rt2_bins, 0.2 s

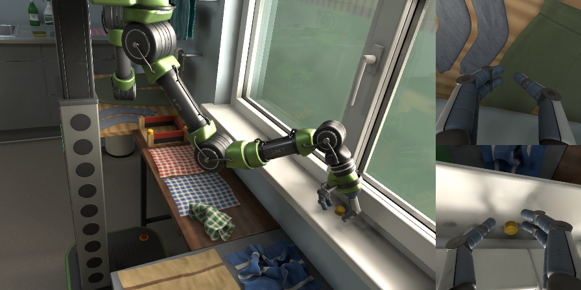R 504 -678 228, 19 10 -98, -24 97 6, 43, tips 0 -31 145, 12 29 146, -12 30 147. L 178 702 173, 0 0 -100, -17 98 0, 16, tips 0 17 146, 12 -15 146, -12 -15 146. Base. Camera -176 -1207 822, 41 78 -48, 91 -41 10

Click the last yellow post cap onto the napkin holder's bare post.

0 133 129 127 128 128 128 167 128 128 128 128 128 128 128 128 128 128 128 128 128 128 128 223 128 128 128 128 128 128 128 128 128 128 128 128
